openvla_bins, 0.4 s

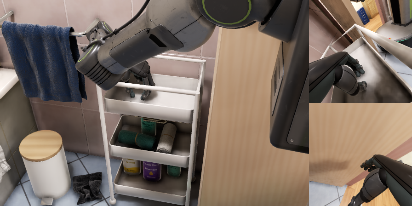R 867 55 876, 0 80 60, 28 -58 77, 114, tips 18 -13 147, 25 124 148, 5 125 149, -15 125 145, -33 123 122. L -60 -32 1224, 5 80 60, -98 -8 20, 22, tips 18 -36 148, 28 -76 149, 8 -75 148, -12 -48 79, -26 -46 71. Camera 1254, 0 -80 -61

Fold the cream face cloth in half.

128 128 128 128 128 128 255 128 128 128 128 128 128 128 128 128 128 128 128 128 128 128 129 128 128 128 128 128 43 128 126 128 128 131 128 128 131 128 128 128 128 128 128 128
